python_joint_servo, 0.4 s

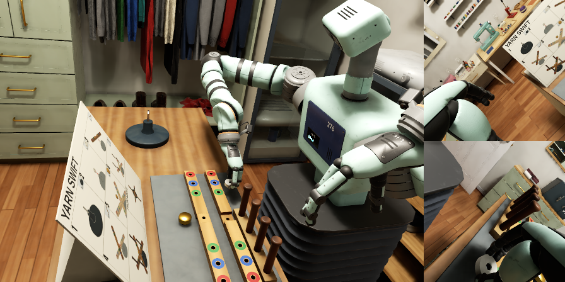R joints 85 58 -80 132 94 -51 15, 336 -30 54, 0 0 -100, 0 100 0, 27, tips 12 16 105, 18 55 106, 3 57 105. L joints 71 126 -33 107 144 -92 44, 381 432 371, 0 0 -100, -100 0 0, 81, tips 13 10 103, 18 -89 104, 3 -90 105. Torso joints 219. Base. Camera 647 684 626, -27 -83 -50, -96 24 13
right.servo_j([1.475, 1.019, -1.393, 2.297, 1.647, -0.890, 0.268])
right.gripper.move(0.027)
right.move_thumb(0.012, 0.016, 0.105)
right.move_index(0.018, 0.055, 0.106)
right.move_middle(0.003, 0.057, 0.105)
left.servo_j([1.240, 2.197, -0.569, 1.868, 2.511, -1.605, 0.768])
left.gripper.move(0.081)
left.move_thumb(0.013, 0.010, 0.103)
left.move_index(0.018, -0.089, 0.104)
left.move_middle(0.003, -0.090, 0.105)
torso.move(0.219)
base.move(0.000, 0.000, 0.000)

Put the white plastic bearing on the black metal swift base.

right.servo_j([1.501, 1.029, -1.382, 2.303, 1.687, -0.899, 0.268])
right.gripper.move(0.010)
right.move_thumb(0.013, 0.023, 0.104)
right.move_index(0.018, 0.052, 0.105)
right.move_middle(0.003, 0.055, 0.105)
